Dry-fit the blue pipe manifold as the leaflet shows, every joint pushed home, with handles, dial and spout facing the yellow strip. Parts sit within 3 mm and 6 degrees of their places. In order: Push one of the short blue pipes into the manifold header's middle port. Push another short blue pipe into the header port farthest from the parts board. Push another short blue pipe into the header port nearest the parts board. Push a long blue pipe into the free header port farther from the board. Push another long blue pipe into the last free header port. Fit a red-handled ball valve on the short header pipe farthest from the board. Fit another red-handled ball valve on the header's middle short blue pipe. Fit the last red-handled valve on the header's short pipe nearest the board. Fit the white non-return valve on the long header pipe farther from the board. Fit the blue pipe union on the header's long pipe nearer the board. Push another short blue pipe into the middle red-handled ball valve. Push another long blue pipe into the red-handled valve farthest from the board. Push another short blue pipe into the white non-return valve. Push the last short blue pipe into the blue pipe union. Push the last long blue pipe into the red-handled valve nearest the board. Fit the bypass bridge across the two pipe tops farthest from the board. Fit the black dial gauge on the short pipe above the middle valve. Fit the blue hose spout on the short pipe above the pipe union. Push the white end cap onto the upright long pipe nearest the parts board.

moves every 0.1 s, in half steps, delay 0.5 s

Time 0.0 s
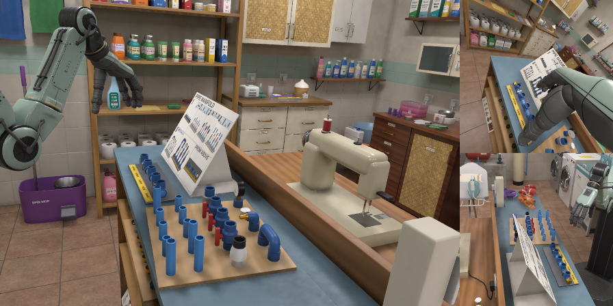C518 R415553511500600500548500588115t519487648i527625649m505626650r484626645e383562432

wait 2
Ri501500500m501500500r500488501
Ri502500500m502500500r500451492
Ri503500500m502500500r502430465
Rm502500500r503441438
Rr503473446
Rr501495471
Rr500500491
Ri500499500
R507504493500502500500t500504501i500494501m500496500r500500499
R515508481500508500500t500507501i500491501m500493500
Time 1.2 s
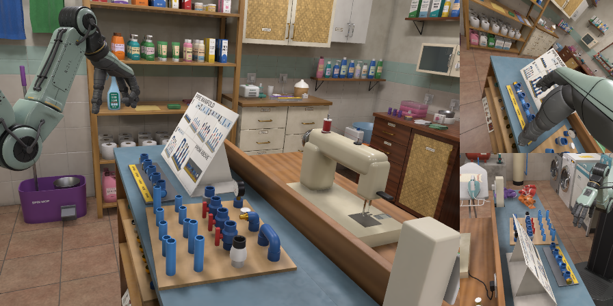C518 R415553511500600500548500588115t519487647i530625649m508626650r486549597e383562432

R526516467500514500500t500510501i500489500m500490500
R536528454501518499500t500510500i500490500m500490500
R541536448501520499500t500510500i500490500m500489500
R544540445501520499500t500510500i500490500m500489500
R542540447501520499500t500510500i500489500m500489500
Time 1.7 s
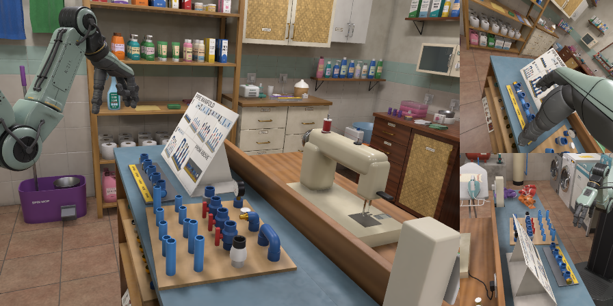C518 R416553510500600500549500587114t520489648i530621650m508623650r487548580e383562431

R541540448499520499500t500511500i500489500m500489500
R541538451499520499500t500511500i500489500m500489500
R540536452500520497500t500510500i500494500m500489500
R537536452500520497500t500510500i500495500m500495500
R536536454501518499500t500502500i500496500m500495500
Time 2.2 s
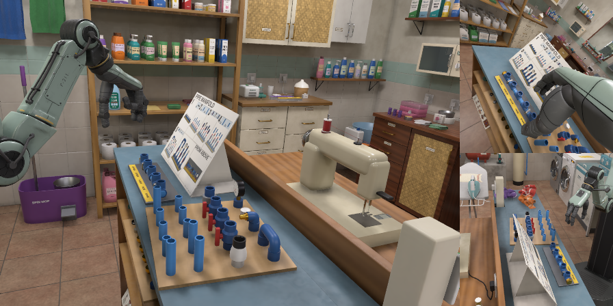C518 R425561498501600501562499578084t520504649i530605650m508608650r486548580e381566420

R536534457501516499500t500503500m500497500
R534532458500516497500t500500499i500499500m500499500
R533532460499518499500t500509499i500496499m500496499r500501498
R531532458499518499500t500501500i501500500m500499500r500501500
R531530461500516497500t500502500i500499500m500498500
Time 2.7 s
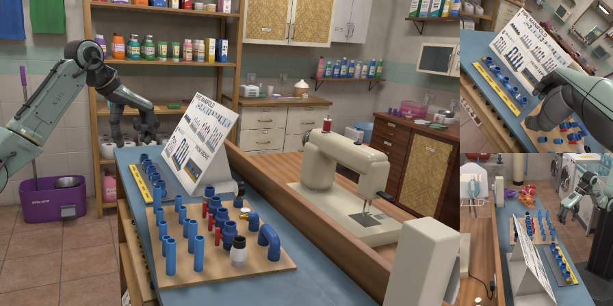C518 R437572484502600501576498565052t520520649i530591650m508592650r486548580e376570407

R529528464501514499500t500498500i500502500m500501500r500500501
R527528465500514500500t500499500i500501500
R527526465499514499500
R526526467500512497500
R523528470501512499500
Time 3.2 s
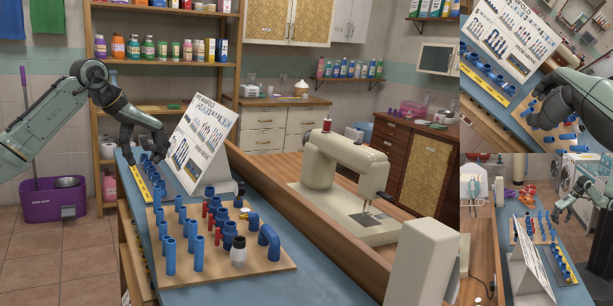C518 R446581472502600501586497552042t520526648i530586650m508587649r486549579e372571399

R522526474501512499500
R521524475499510499500
R515522478499508499500
R511516486
R505512491500504500500
